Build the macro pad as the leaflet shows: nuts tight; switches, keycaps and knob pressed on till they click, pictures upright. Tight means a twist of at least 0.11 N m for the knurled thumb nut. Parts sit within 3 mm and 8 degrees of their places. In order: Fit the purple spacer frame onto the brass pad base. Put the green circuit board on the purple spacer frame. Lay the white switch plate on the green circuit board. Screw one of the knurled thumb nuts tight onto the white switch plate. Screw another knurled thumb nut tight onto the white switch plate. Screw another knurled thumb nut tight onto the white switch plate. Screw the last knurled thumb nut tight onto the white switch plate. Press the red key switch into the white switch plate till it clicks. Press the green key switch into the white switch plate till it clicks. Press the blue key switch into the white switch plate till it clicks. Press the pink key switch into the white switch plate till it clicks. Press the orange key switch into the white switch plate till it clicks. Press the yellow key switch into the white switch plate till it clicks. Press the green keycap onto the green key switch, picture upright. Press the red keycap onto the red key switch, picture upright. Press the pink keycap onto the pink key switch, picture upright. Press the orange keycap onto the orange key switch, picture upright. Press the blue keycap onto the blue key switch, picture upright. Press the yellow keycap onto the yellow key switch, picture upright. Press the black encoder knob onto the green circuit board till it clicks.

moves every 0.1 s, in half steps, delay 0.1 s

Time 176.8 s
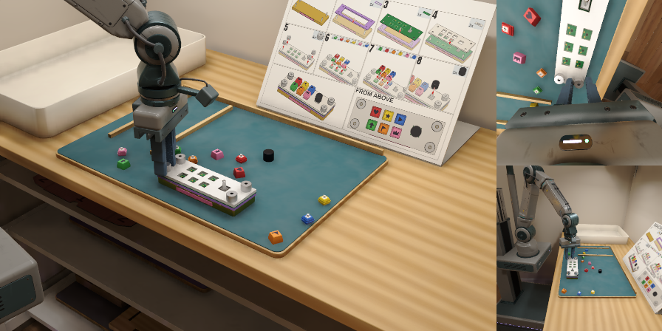C531 R463650501500600500475500403024e393540487

hold
R500500500500500500500
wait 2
R500500500500550500490e497500511
R500500500500600500500
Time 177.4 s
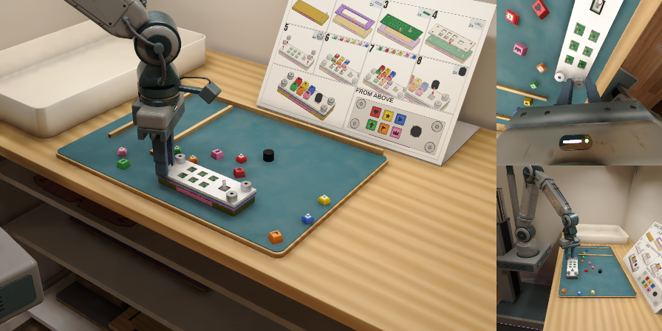C531 R463650501500600500479500402024e393540486

R501500502500626500500
R500500500500628500500
R500500500499628498500
R500500500497628499496e493504520
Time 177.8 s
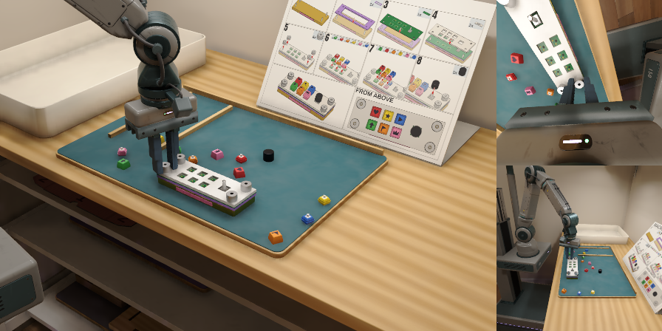C531 R463650501500600501412500453017e392541489

R500500500498628501500
R500500500500628500500
R500500500500628500500
R500500500500628500500e495504526
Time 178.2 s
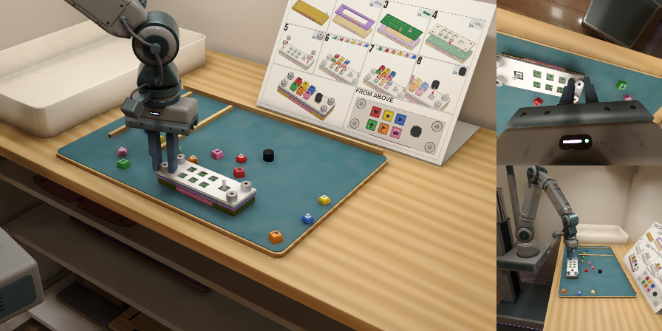C531 R463650501500600500408500539017e391541493

R500500500500628500500
R500500500499628498500
R502500499497628499500e491512540
R502500499500628500500
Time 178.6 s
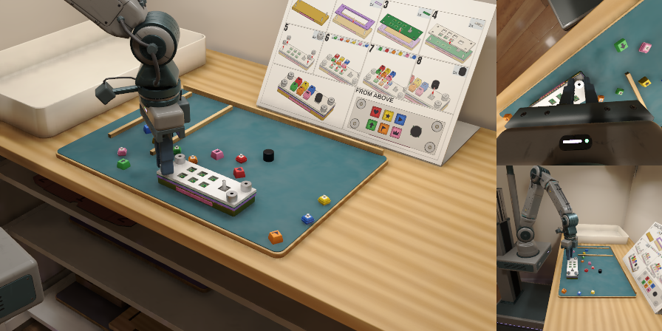C531 R463650501500600500474500596017e390542498

R502500499500628500500e490518554
R502498499499628498500
R502498499497628499500
R502498499499628498500e491534572
